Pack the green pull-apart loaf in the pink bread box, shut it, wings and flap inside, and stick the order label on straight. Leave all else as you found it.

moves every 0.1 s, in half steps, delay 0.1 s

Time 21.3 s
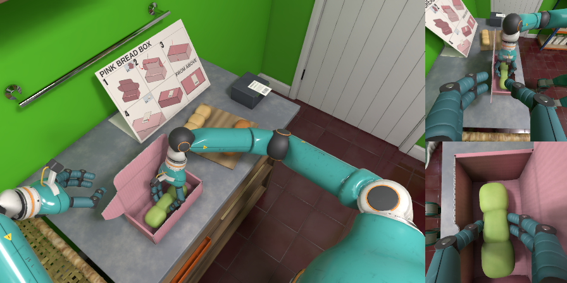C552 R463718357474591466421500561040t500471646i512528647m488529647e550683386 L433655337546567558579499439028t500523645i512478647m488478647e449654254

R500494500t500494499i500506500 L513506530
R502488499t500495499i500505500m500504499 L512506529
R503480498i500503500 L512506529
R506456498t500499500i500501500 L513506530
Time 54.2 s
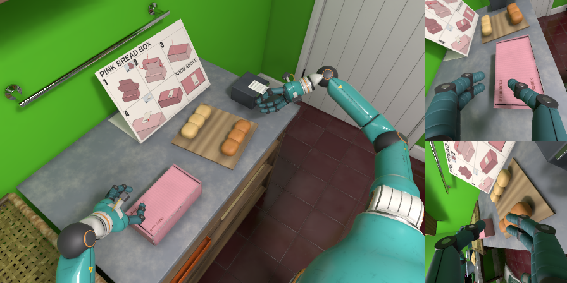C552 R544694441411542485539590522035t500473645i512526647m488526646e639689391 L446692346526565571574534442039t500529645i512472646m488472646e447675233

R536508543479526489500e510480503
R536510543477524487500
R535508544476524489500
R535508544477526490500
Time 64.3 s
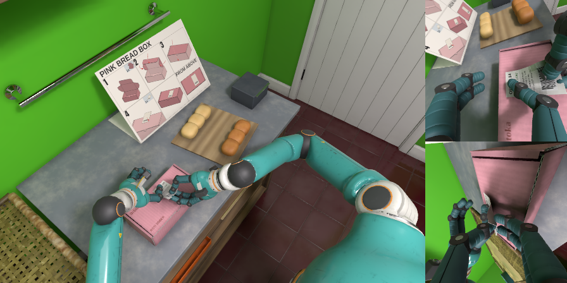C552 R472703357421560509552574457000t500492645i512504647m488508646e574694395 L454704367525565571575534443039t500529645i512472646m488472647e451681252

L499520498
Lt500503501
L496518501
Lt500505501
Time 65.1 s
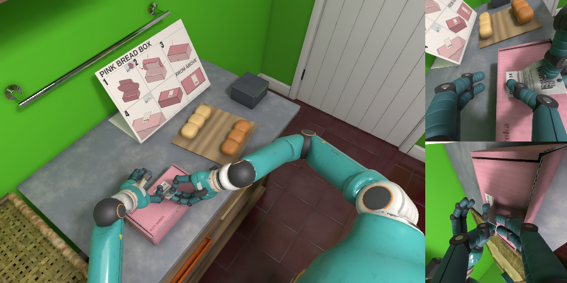C552 R472703357421560509552574457000t500492645i512505647m488508646e574694395 L455705367526564572575533443037t500527644i512472646m488472647e451682252

R495494504t500497500i500503500m500504500 Lt500507502
R498496501t500495500i500504500m500505500
R502498499t500494500i500510499m500505500 Lt500508502
R503500498i500509498m500504500
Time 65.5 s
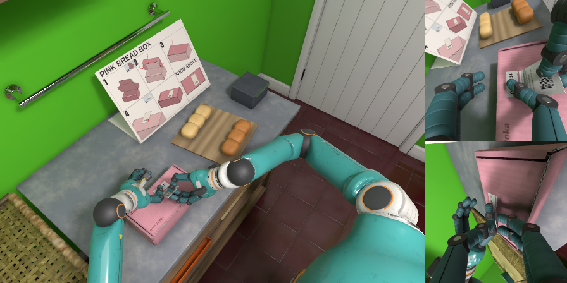C552 R471702358421560509552574458004t500489645i512509648m488511646e573693395 L455705367526564572575534443037t500527645i512472646m488472647e451682252

R505500496i500507497
R506500495 Lt500508502
R509498495
R509498495i500498498 Lt500508502
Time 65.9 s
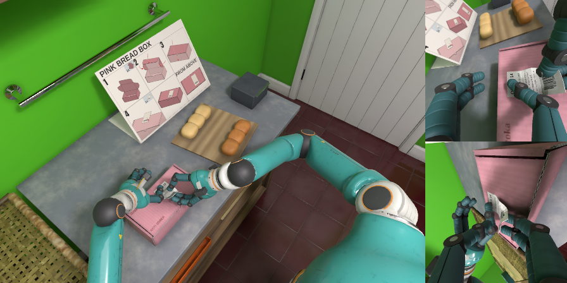C552 R471702357420560509551575458015t500485645i512519647m488515646e573693395 L455705367526564572575533443039t500528645i512472646m488472647e451682252

R508498497i500497498 Lt500507502
R508498497i500496498
R508498497i500496498 Lt500507502
R508498497i500496498
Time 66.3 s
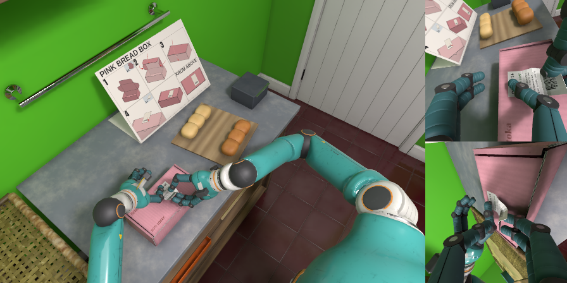C552 R472702356420560509551575458015t500484645i512518646m488515646e573694395 L455704367526564572575533443040t500530645i512472646m488472647e451682252

R508498497e501490504
R509498495i500496499 Lt500506502
R509498495
R511498494i500496499
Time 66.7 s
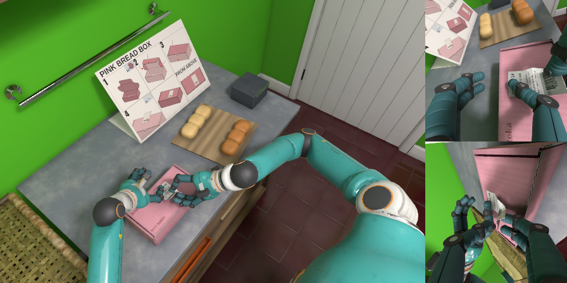C552 R473702356420559509551575458014t500484645i512516646m488515646e574693395 L455704367526564572575533443041t500530646i512472646m488472647e451682252

R511498494
R512498493
R515496490 Lt500505501
R519494488
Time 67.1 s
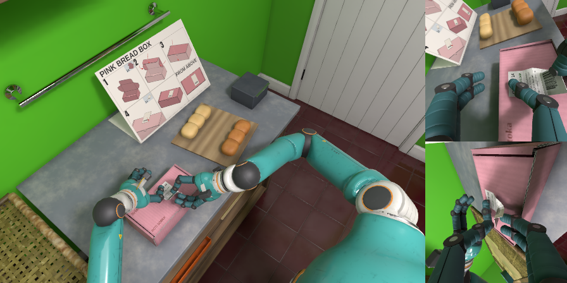C552 R475702355420560509551575458013t500484645i512514647m488515646e574693395 L455704367526564572575533443041t500531646i512472646m488472647e451682252

R517496489i500500499 Lt500503501
R506502495i500502500
Ri500503501 Lt500503501
Ri500502501
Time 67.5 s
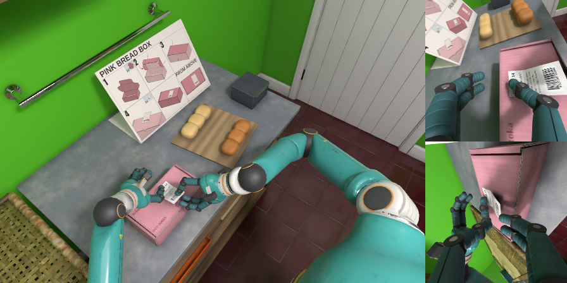C552 R478701352420560509551575458012t500484645i512513646m488515646e575693395 L455704367526564572575533443041t500530646i512472646m488472647e451682252

hold
Lt500503501
hold
R497502502 Lt500502500
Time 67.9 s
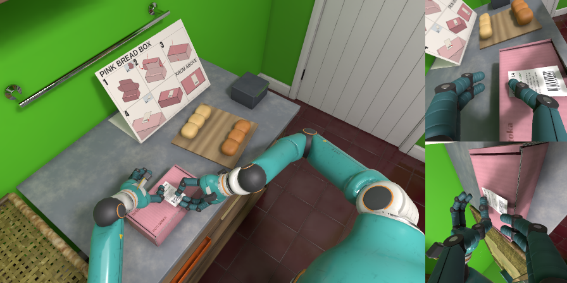C552 R478701352420560509551575458013t500484645i512515646m488515646e574693395 L455704367526564572575533443041t500530646i512472646m488472647e451682252

R495504504
hold
Lt500502501
hold
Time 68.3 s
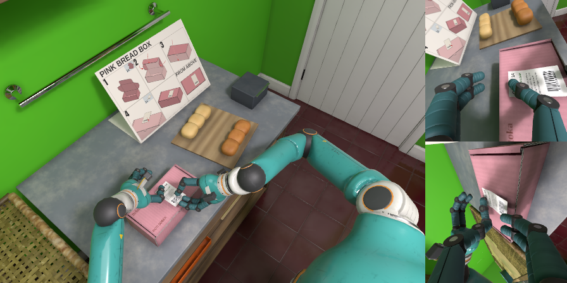C552 R477701353420560509551574458013t500484645i512515646m488515646e574693395 L455704367526564572575533443040t500530645i512472646m488472647e451682252

hold
R518488529500496500500t500491500i500508500m500508500 L494508499t500502501
R539474559500492500500t500486500i500513500m500513500 L494496499t500497501i500504500m500504500
R547470580500484500500 L497484500t500489500i500511500m500512500
R548474590500476500500t500493500 L502474499t500487499i500511500
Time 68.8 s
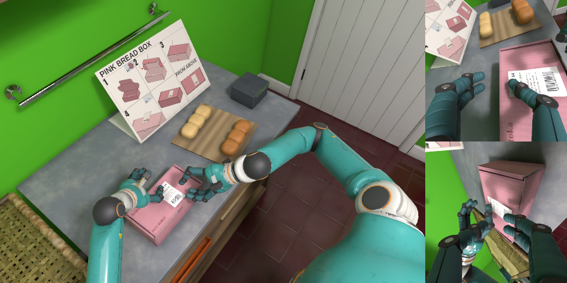C552 R483698361420560505553574460031t500475645i512523647m488523646e582690399 L455704367526565571575533443038t500529646i512474646m488474647e451681252

R547474595500472500500 L521480488498504497500t500496499i500501500m500501500
R547472595500472500500 L540494476493508491500t500491497i500506498m500506498
R545472597500472500500 L548500470489512489500t500497500i500503500m500504500
R541474588500474500500 L551500470489512489500t500493498i500506499m500507499
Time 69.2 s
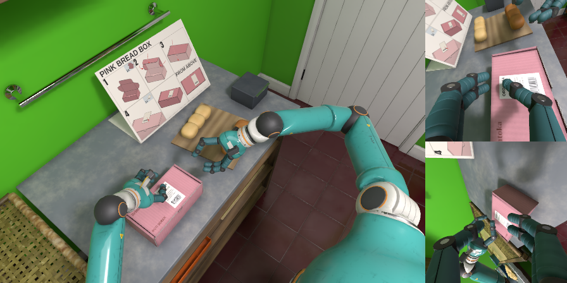C552 R493691382421561489561574472040t500471645i512528647m488528646e608676404 L460701364531567568574528439018t500518644i512482646m488482646e450680251

R525484551500484500500 L547502473490510487500t500484493i500513495m500513495
R508496517500494500500 L541506475491510489500t500500501i500501501m500500501
L523512484495506494500t500497499i500503499m500503499
L509522493t500492497i500507498m500508498
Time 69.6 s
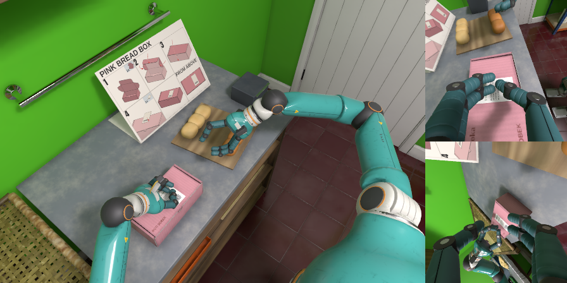C552 R497688391423560481563574478040t500471645i512528647m488528646e615670404 L470701358541568561571518432002t500509642i512489644m488490645e450680249

L503530498t500505503i500497502m500496502
L500532500m500494502
L500520500508502507500i500493503
L502514499513502513500e497504480
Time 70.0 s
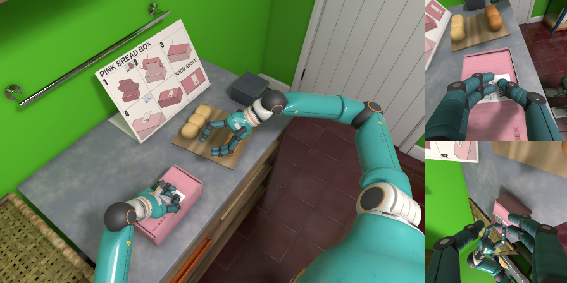C552 R498688391423560481563574478040t500471645i512528647m488528646e615670404 L471706357541568561570519432006t500513645i512488646m488491644e450683248

L502512499512500516500t500502500m500493503e496504475
L502508499512500516500m500492504
L499494498509500511500m500493503
L500480503m500499501
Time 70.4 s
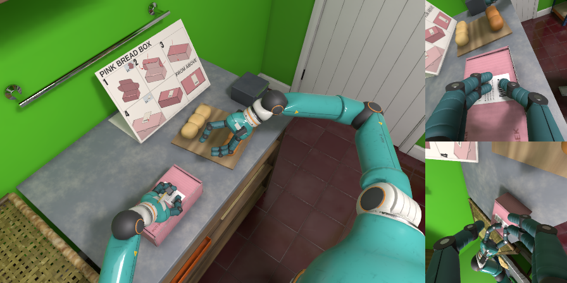C552 R498689391423560481563574478040t500471645i512528647m488528646e615671404 L472706357534565568567533434012t500514645i512486647m488484647e450684244

L508480514m500502499
L516494523
L511516517
L504528505499500498500
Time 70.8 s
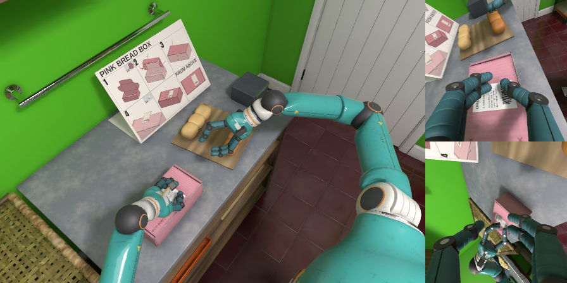C552 R497689391423560481563574478040t500471645i512528647m488528646e615671404 L473704360533565568567535434013t500516645i512486647m488485647e450683246

R500500500 L500522500494500492500
L497510502487498487500
L495508504483498485500
L496506501483500485500
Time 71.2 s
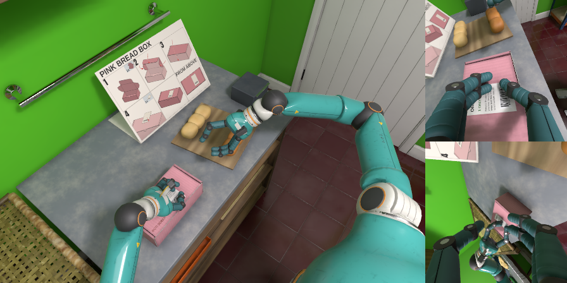C552 R498688391423560481563574478040t500471645i512528647m488528646e615671404 L474706361538567565569526433012t500515645i512486647m488486646e451684248

L497494500487500490500
L494482502m500500501
L475480517
L461492528
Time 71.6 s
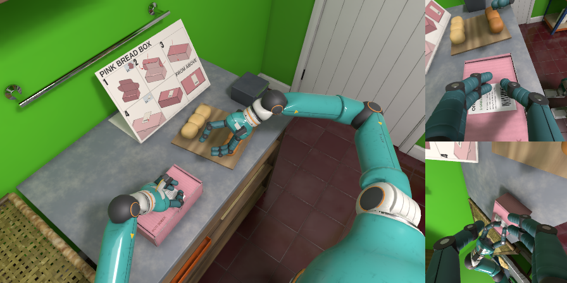C552 R497689391423560481563574478040t500471645i512528647m488528646e615671404 L472704361541569560570517431013t500516645i512486647m488485647e451681252

L472514522
L489528509
L500522500
L500512497
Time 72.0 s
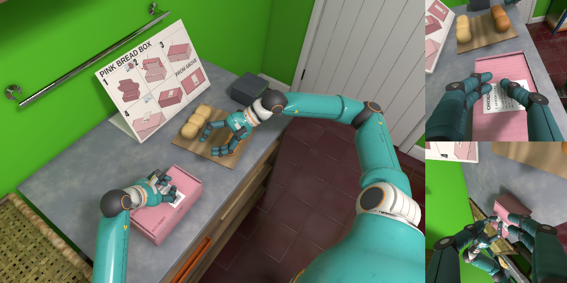C552 R498688391423560481563574478040t500471645i512528647m488528646e615671404 L467706365542568560570518431013t500516645i512486647m488486646e452681257

L499498498
L496484495
L480482475
L468492456
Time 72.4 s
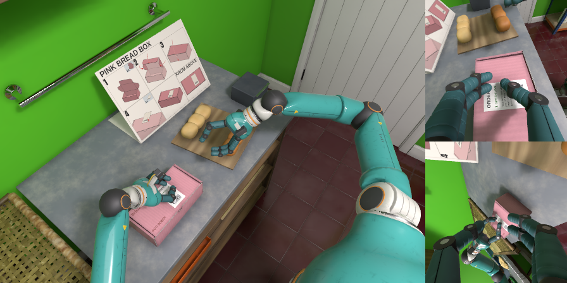C552 R497689391423560481563574478040t500471645i512528647m488528646e615671404 L467704364542569560570517431013t500516645i512486647m488485647e452680256

L477516465
L493528488
L500522500
L501516502501500502500
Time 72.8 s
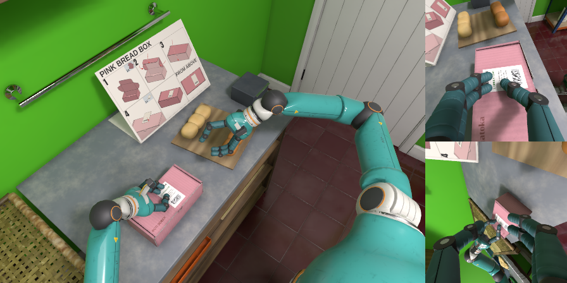C552 R498688391423560481563574478040t500471645i512528647m488528646e615671404 L463706358541568560570518431013t500516645i512486647m488486646e450681250

L503516498511500514500
L505516496521500524500
L503514498515500516500
L500512500
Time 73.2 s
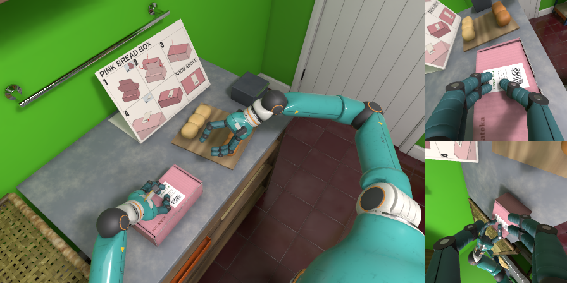C552 R498688391423560481563574478040t500471645i512528647m488528646e615671404 L463706358534565568568533434011t500514644i512486647m488486647e450683245

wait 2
Lt500503502
hold
R500500500 Lt500504502
hold
Lt500505502
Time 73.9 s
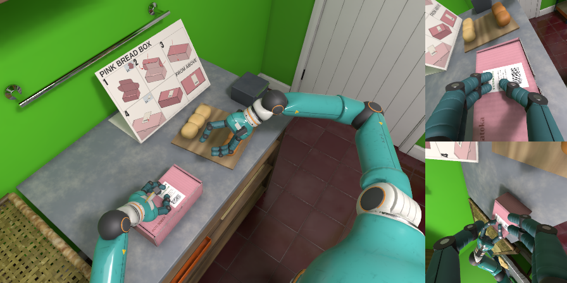C552 R498688391423560481563574478040t500471645i512528647m488528646e615670404 L463706358534565568567534434011t500514645i512486647m488485647e450684244

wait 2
L498494501t500506503
L502482499
L522482486
L539494472t500498499
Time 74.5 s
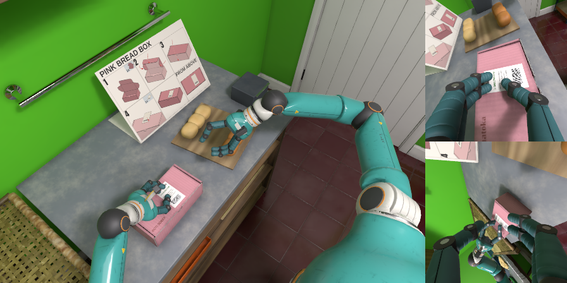C552 R498689391423560481563574478040t500471645i512528647m488528646e616670404 L463705358534565568568534434016t500519647i512486647m488485647e450683244

L531516478t500497498
R500500500 L511530491t500497498
L501522502500502500500t500498499
hold
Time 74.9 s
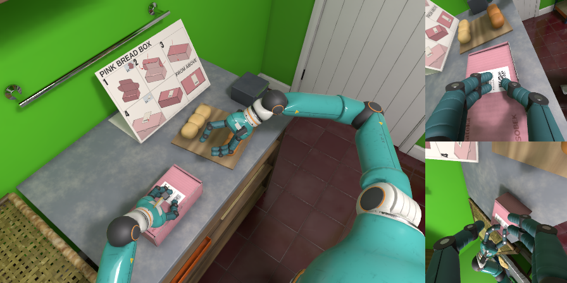C552 R498688391423560481563574478040t500471645i512528647m488528646e616670404 L469706354533565568568534435013t500516645i512486647m488485647e449684240

hold
Lt500502501
L497506500
L497486500t500503502
L496464498t500508502i500496500m500496500
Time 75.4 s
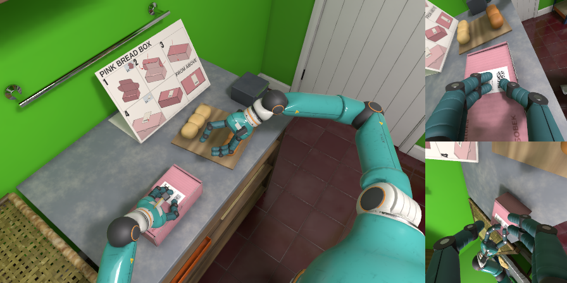C552 R498688391423560481563574478040t500471645i512528647m488528646e616670404 L469707354534565568567534434011t500514645i512486647m488485647e449685240

L485444481t500515501i500487500m500488500
L470442462t500513499i500487500m500487499
L463446453t500508499m500490500
L460452450m500495500
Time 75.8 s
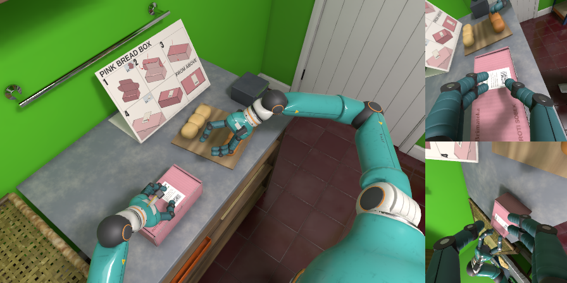C552 R498688391423560481563574478040t500471645i512528647m488528646e616670404 L466697349533565568567534434032t500526646i512477647m488477647e448679237

L461454447
L463458450
L479474470
L493492491
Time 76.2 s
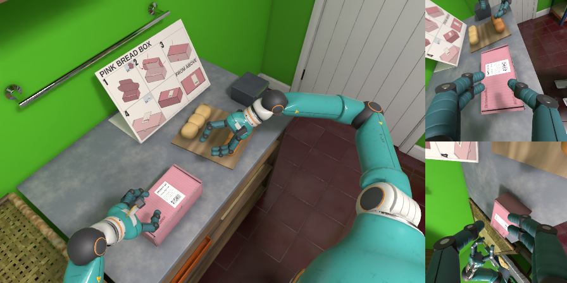C552 R498688391423560481563574478040t500471645i512528647m488528646e616670404 L457686338533565568567534434039t500529646i512472647m488472647e447674227

hold
hold
hold
hold
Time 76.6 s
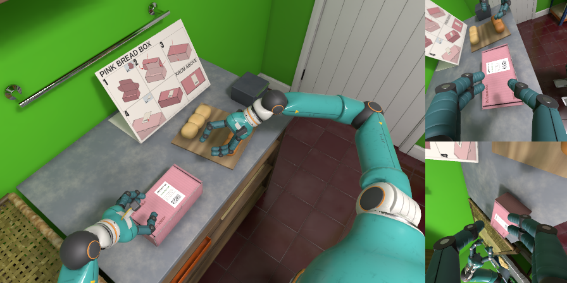C552 R498688391423560481563574478040t500471645i512528647m488528646e616670404 L456685337534565568567534434039t500529646i512472647m488472647e447673227

hold
hold
hold
hold
